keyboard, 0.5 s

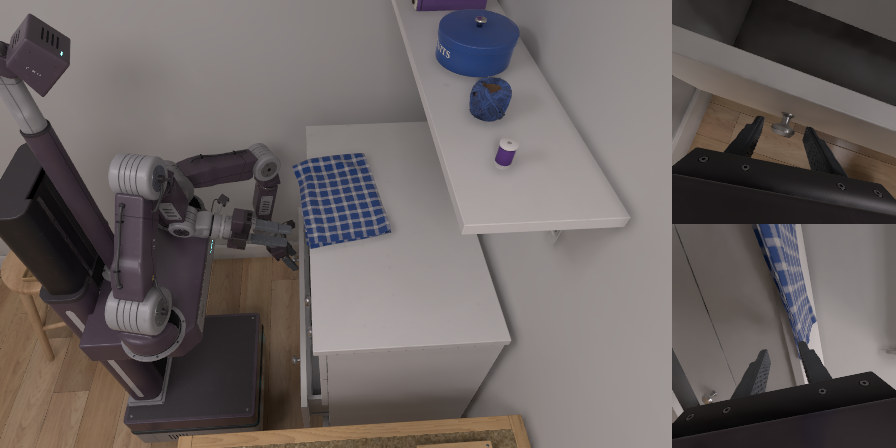R -138 985 790, 95 31 6, 31 -95 2, 44. L -163 1456 1050, 37 93 6, 18 0 -98, 60. Camera 1842, 0 76 65, 100 0 0

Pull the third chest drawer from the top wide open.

L> a7 s1 j1 x40
